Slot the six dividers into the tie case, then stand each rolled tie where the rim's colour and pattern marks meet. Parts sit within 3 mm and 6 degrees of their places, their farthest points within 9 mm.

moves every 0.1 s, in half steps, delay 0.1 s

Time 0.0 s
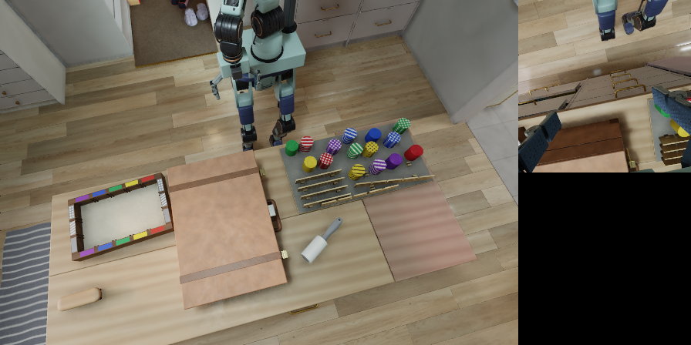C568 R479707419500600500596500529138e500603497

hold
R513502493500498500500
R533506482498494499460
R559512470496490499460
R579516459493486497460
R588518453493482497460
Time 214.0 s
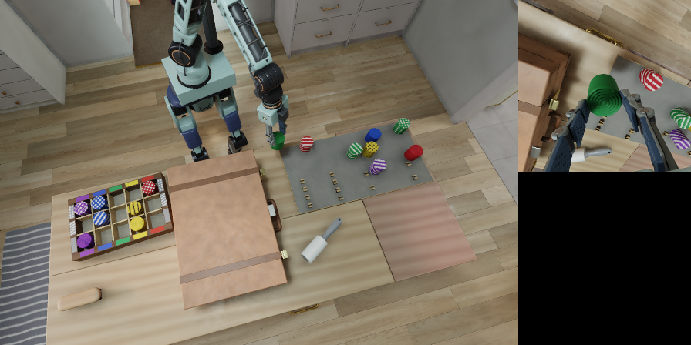C568 R515719379514598489561500579053e459610450

R417456451500520500500
R413466450498522500500
R408476449499524502500
R408486449500524502500
R408494449500526500500e494502491
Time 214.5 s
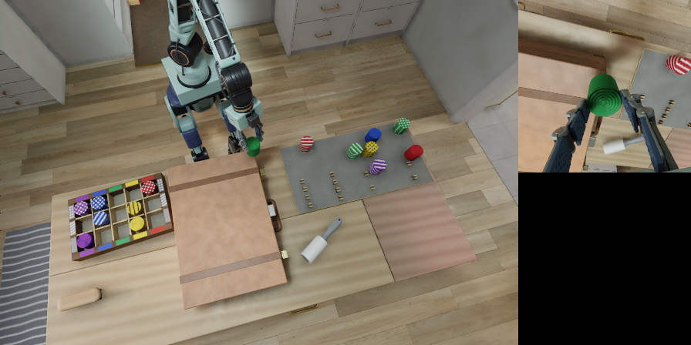C568 R491708366511598487576500565053e448607449

R406498450500526500500
R404500450500528502500
R404500448499530502500
R406502450498530500500
R404500450498530500500
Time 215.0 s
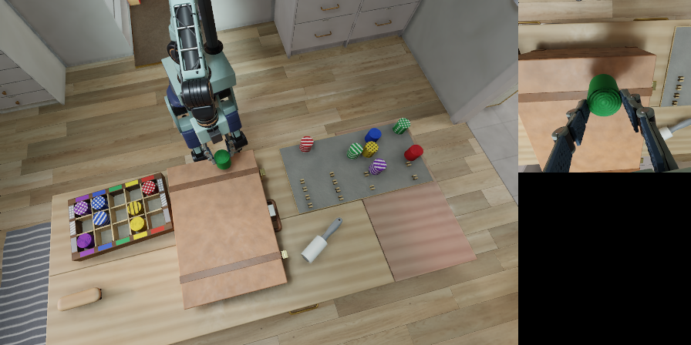C568 R465707352508599485590500543053e448608445

R404500450500530502500
R404500450500530502500e520516454
R406502448498530500500e517520451
R404502448498530500500
R402506449498530500500
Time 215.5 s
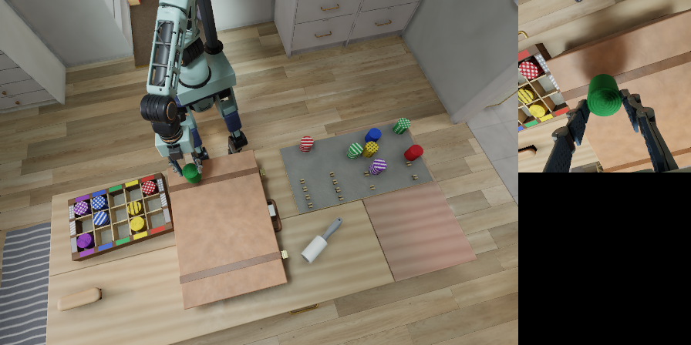C568 R439707339503599483599500516053e451612433

R406510450498528500500
R409516451499526502500
R409524451500526502500
R411532451500524500500
R413538450498522500500e479546429
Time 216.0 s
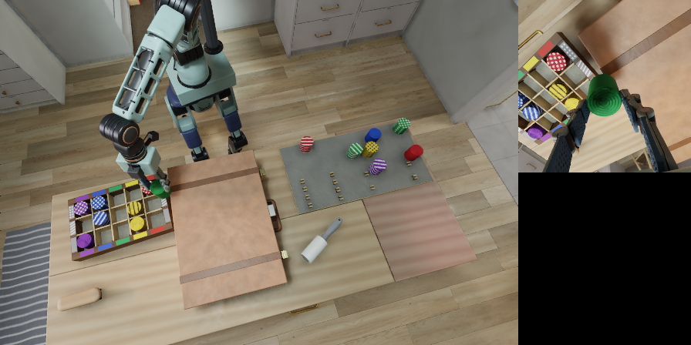C568 R412711326498599484599500489053e449621414

R413540454496520501500e476548434
R413544454498518500500
R415546454498518500500
R417550453499518502500
R418550455499516502500
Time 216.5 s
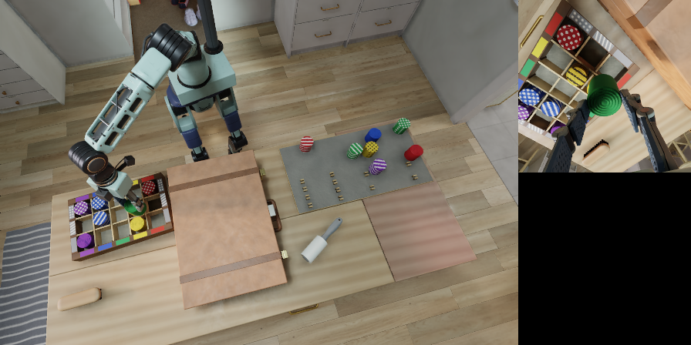C568 R388723313496599484596499470053e439635395

R422552454498514500500
R424556456496514501500
R437554465496512501500
R460544478498508500500
R481532488
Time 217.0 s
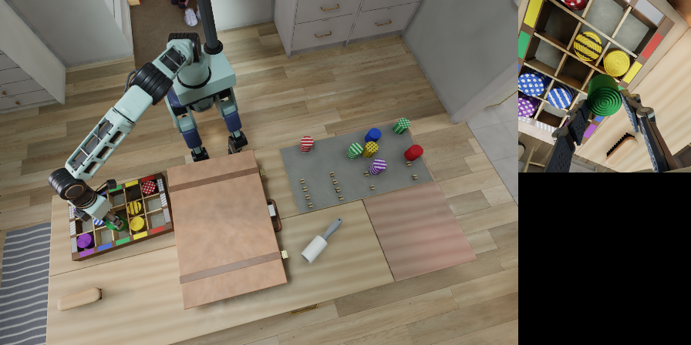C568 R367738302493599485591500457053e423653382

R494516493
hold
hold
hold
R500506498
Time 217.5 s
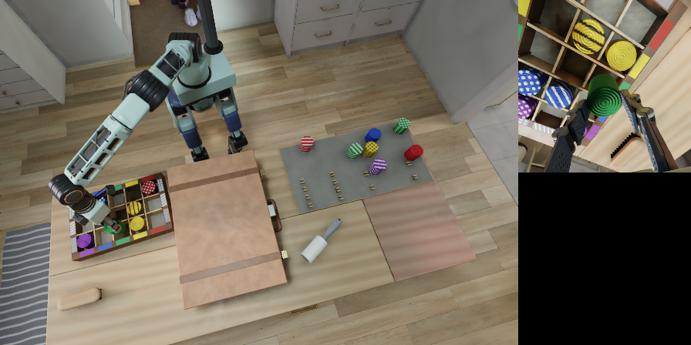C568 R364742300493599484590500456053e420657380

R500516498
R500530498e506516492
R500540500
R502544500
R500546500
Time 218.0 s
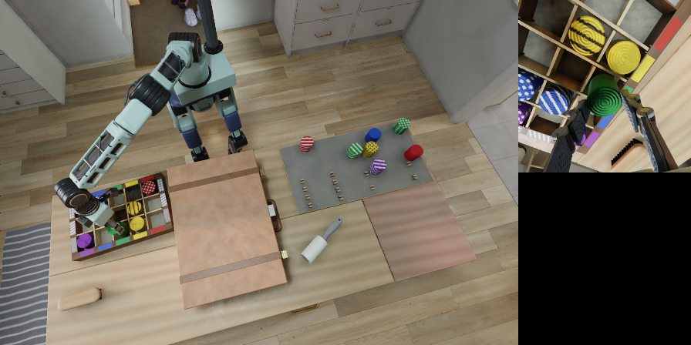C568 R364750300493599485590500456053e421660379

R500540500
R500532500
R500522500
R500514500
R500508500
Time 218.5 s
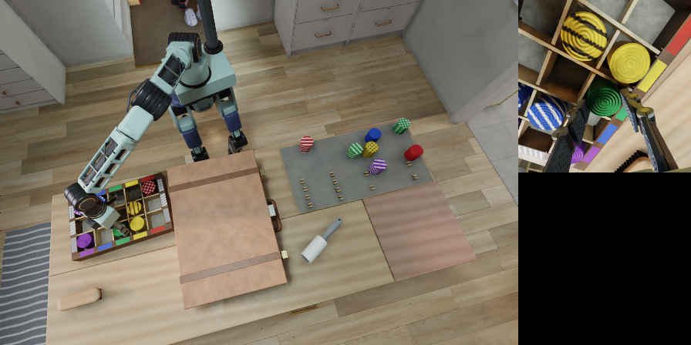C568 R364758300493599485590500456053e420664377

hold
hold
R500502498500500500500
hold
hold
hold
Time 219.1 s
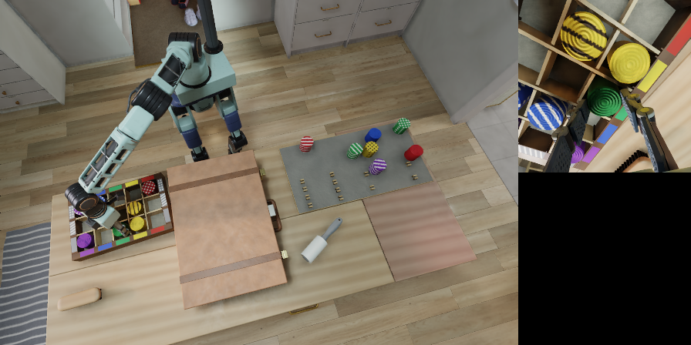C568 R364758300493599485590500456053e420664377

R500500500
hold
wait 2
R500500500500500500513
hold
hold
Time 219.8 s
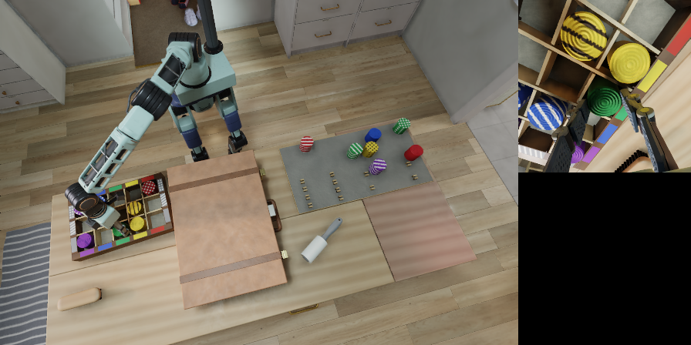C568 R364758300493598484590500456055e421664377

hold
R500496500
R500482500
R505464503500500500511
R523446511500498500500
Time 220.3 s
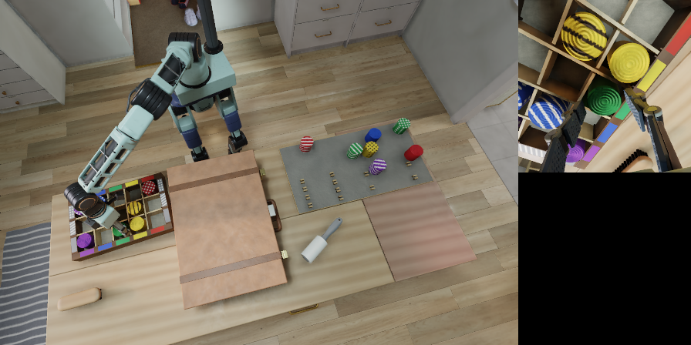C568 R364757300493598484590500456067e421663378

R546436522498494500500
R564432530499490502500
R574436536499490502500
R580442537498488500500e565432549
R583442538498488500500
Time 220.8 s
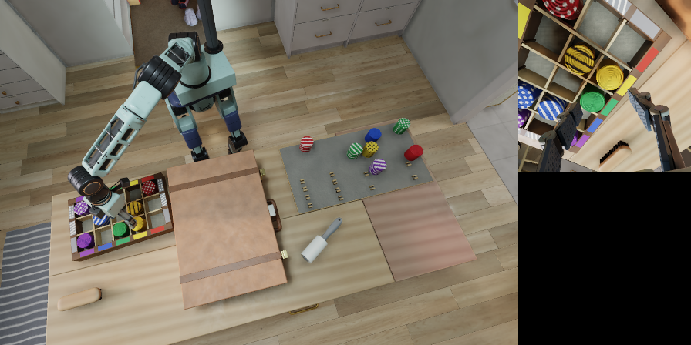C568 R377740306492598482592500462078e433646386

R585446540500488500500
R585448540500486500500
R585454540498484500500
R590460541498484500500
R592468542498484500500e538458567
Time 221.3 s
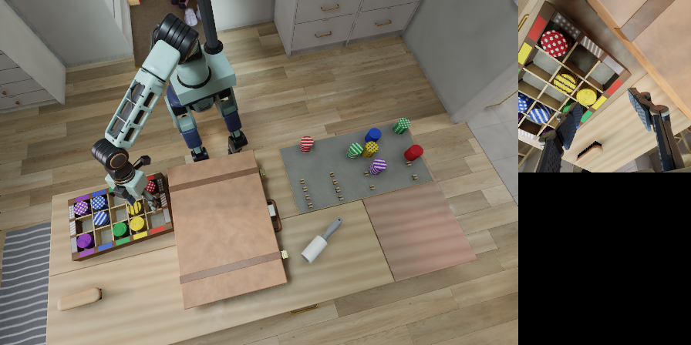C568 R401726316494597478597500474078e447628403

R591476540498482500500
R598486541498480500500
R598492543496480501500
R598494543496478501500
R600496542496478499500
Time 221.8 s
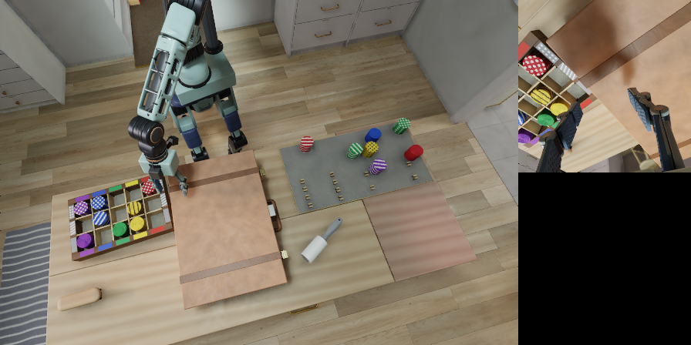C568 R427720328497596473600500491078e455617422

R596496541496478499500e504480554
R596496541496478499500
R598496541496478499500
R598498541496478499500
R596498543498478499500
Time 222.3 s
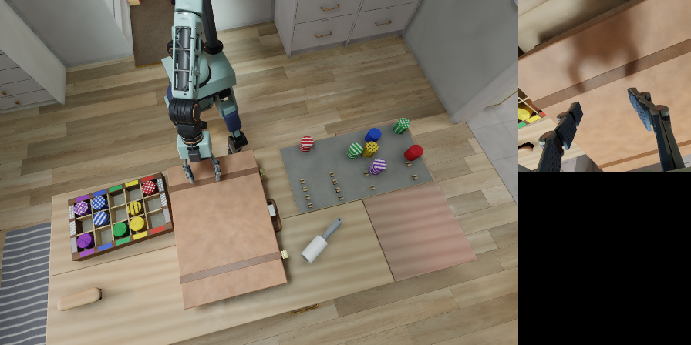C568 R455719339504595468599501513078e456611439

R599496545497478497500
R598498543495480497500
R596500541496480499500
R600502542498480499500e514500525
R599504545497482497500e520502522
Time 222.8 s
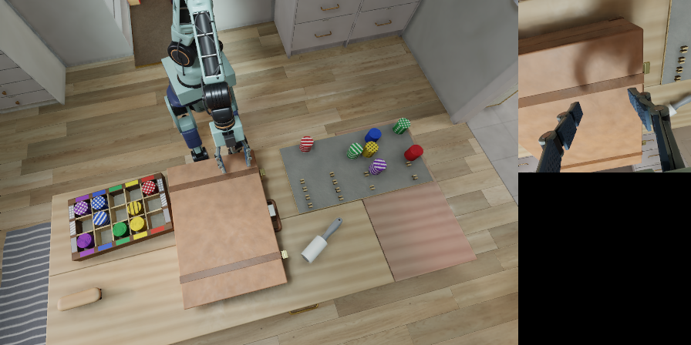C568 R482718350511593466595501532078e455609448

R599508545497484497500e521504520
R592516542498486499500
R592528542498486499500
R588540541497486497500
R581554541497486497500
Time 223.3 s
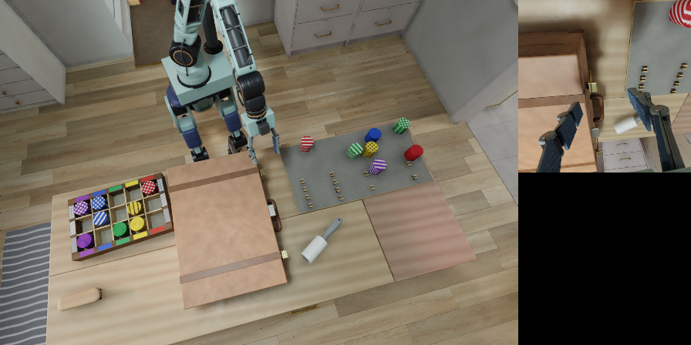C568 R509722362517592465589501546078e463611453

R571566539498488499500
R561572535498490499500
R552570531497490497500
R538558522499492496500
R524538515
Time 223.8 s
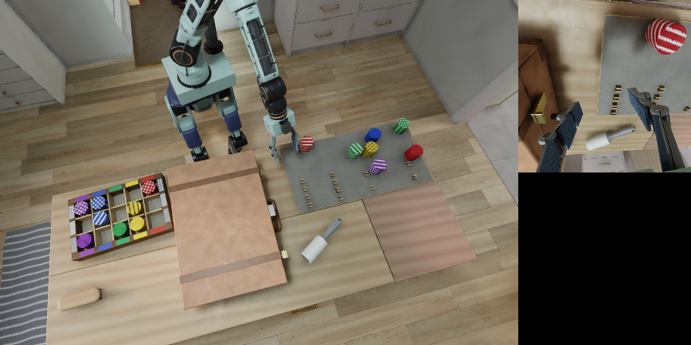C568 R528740372522591465583501556078e476618451

R512518507
R503504503500498500500
hold
hold
hold
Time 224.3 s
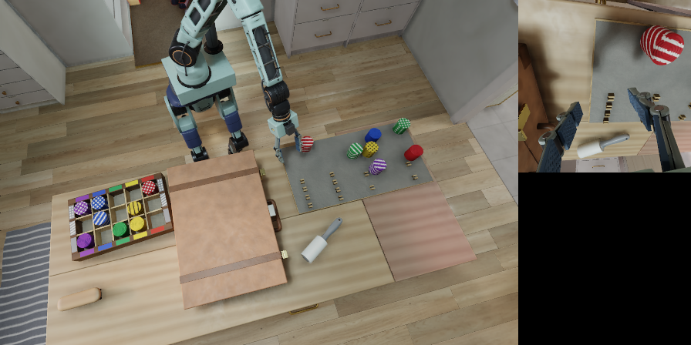C568 R531745374524591465582500557078e479620450

B501503500
B501507500
R502502500 B502512500
B503517500
B505522500
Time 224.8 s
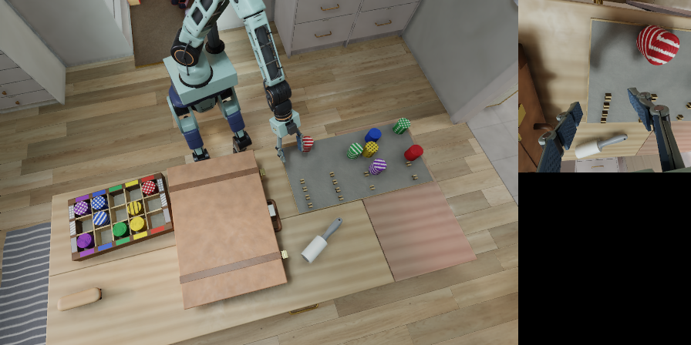C568 R534745375524591466582500557078e481620450

B505525500
B506528500
B506531500
B507534500
B507535500
